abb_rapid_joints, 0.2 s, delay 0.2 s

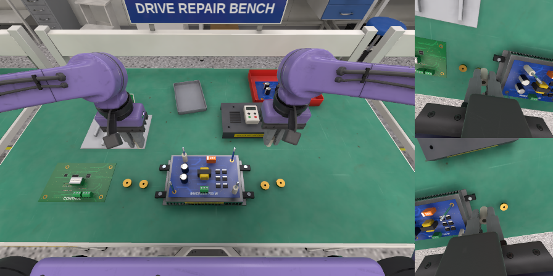R joints 135 50 57 123 -37 -95 91, 404 -172 157, 0 0 -100, 0 -100 0, 14. L joints 133 55 58 125 -38 -98 91, 399 191 153, 0 0 -100, 0 -100 0, 13. Torso joints 718. Base. Head 0 56. Camera 121 0 573, 57 0 -82, 0 -100 0
T_ROB_R: MoveAbsJ [134.7,50.2,57.3,123.2,-36.7,-94.6,91.2], vmax, fine, tool0;
T_ROB_R: g_MoveTo 14.0;
T_ROB_L: MoveAbsJ [133.4,55.4,58.1,125.3,-38.3,-97.5,91.1], vmax, fine, tool0;
T_ROB_L: g_MoveTo 13.3;
Set_torso [718.1];
Set_base [0.0,0.0,0.0];
Set_head [0.0,55.5];

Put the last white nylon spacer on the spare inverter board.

T_ROB_R: MoveAbsJ [135.6,34.0,63.8,116.4,-27.9,-92.4,97.4], vmax, fine, tool0;
T_ROB_R: g_MoveTo 8.9;
T_ROB_L: MoveAbsJ [141.7,46.0,64.9,132.6,-26.1,-94.8,103.6], vmax, fine, tool0;
T_ROB_L: g_MoveTo 3.7;
